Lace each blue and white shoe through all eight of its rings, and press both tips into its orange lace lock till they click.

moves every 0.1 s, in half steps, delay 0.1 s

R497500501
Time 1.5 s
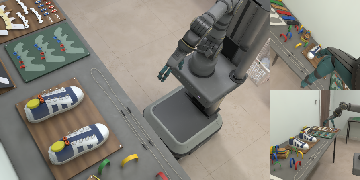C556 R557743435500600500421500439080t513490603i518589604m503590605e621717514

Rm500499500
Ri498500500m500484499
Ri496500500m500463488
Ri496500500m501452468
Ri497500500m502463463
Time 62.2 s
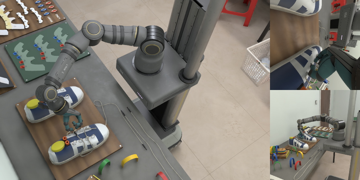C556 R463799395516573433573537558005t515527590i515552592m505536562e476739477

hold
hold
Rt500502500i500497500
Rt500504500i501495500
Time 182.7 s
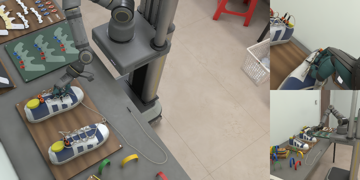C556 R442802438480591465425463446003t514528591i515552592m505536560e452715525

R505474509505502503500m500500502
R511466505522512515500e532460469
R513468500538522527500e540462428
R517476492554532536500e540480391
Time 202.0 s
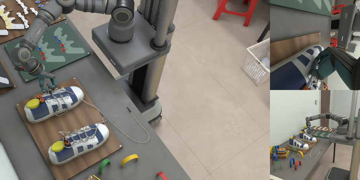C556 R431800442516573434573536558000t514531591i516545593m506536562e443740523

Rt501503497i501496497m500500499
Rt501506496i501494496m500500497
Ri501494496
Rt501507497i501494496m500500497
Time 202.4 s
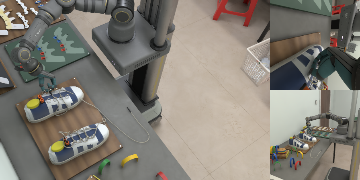C556 R431800442516573434573536558000t515532590i516543591m506536560e443740523

R495504506501502494500m500500497
R492510512501504487500i501494497
R491518515503506484500m500500497
R494522513504508482500
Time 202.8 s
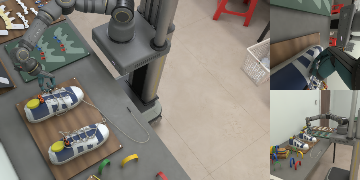C556 R430801443519573434575533557000t515532590i516543592m506536557e443741523

R497526512503506484500
R498524508504506486500t501504498i501495497m500500498e497536496
R497518505502504490500t500501499i500498499m499500500e498526495
R499508502t500499500i500501500m500500501e500516500
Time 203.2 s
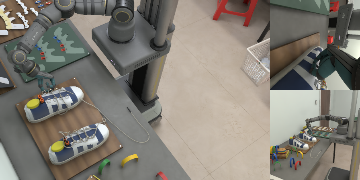C556 R429805445523572435580524555000t515534589i516542591m506536555e442746522

Rt500492501i499510500m500499503
Rt500494501i499509500m500500505
Rt500496501
Rm500501505
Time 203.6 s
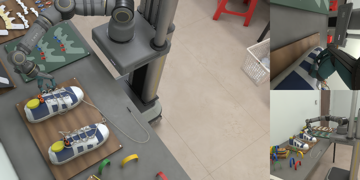C556 R429806445523572435581523555003t515528590i515550591m505536558e442748522

Rm500500502
R499498502m500500502
R497488507
R497476512
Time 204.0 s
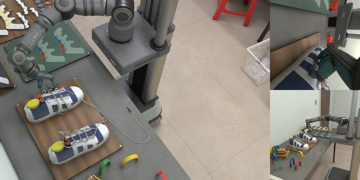C556 R429806445523572435581523555004t515527590i515552592m505536562e442748522

R502466505
R509464495
R509472491
hold
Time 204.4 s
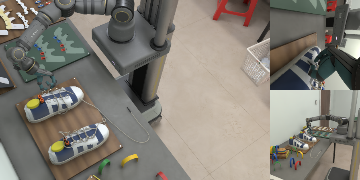C556 R430800445523572435580523555004t515527590i515552592m505536562e442745524

hold
hold
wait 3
R504506497495510482500e497532505
R508512493493518468500
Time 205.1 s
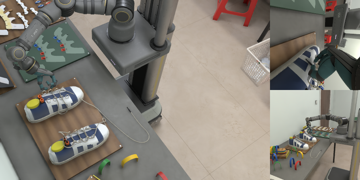C556 R430799445523572435581523555004t515527590i515552592m505536562e442744523

R509516491493518468500
R507514490t500502500i500497500e502548501
R504510491t500505500i500495500
hold
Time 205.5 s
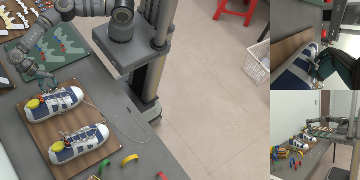C556 R432802443529566430588512547003t515528590i515551592m505536562e442752524

Ri501495500
R500500500t500503500i501495500
Rt500499500i500499500
Rt500501498i500498498
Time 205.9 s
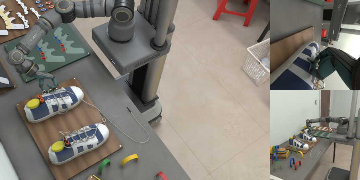C556 R432802443528566430588512547000t515531591i516546592m505536562e442754524

Rt501504496i501496497m500500498
R500498500501500503500t501506496i501495497m500500497
R494488508509498524500
R491478515517496548500t501506498i501495498m500500497
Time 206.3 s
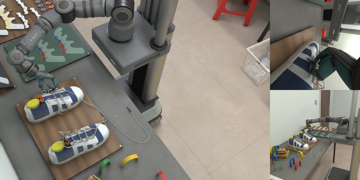C556 R432802443528566431588512547000t515532589i516545591m505536560e442754524

R490468517525486565500m500500497
R493462514529476569500
R495456506532458559500i501494497m500500497
R496450498534444549500
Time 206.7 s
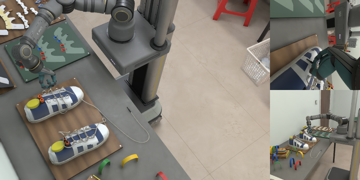C556 R430798445509580441577532555000t515533590i517545591m505536557e442742526

R498448495537436539500
R501448494538434538500m500501498
R500454496538434536500
R500462496537432535500
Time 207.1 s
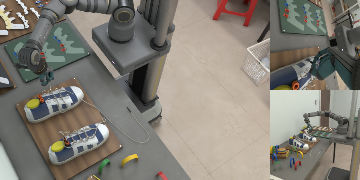C556 R429789446502593463537534586000t515532590i518545591m505537554e446731514

R499472493532428531500e535460448
R498476490527424528500e538452461
R497480488524422524500e539452470
R498482486523422522500
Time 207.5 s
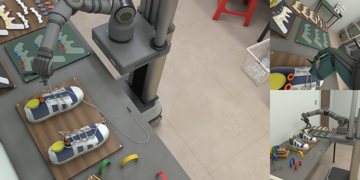C556 R429784445496598480491520598000t515532590i518545591m505537553e452724505

R498484481523422522500
R497486479523422522500
R497488479523422522500
R497490479523422522500
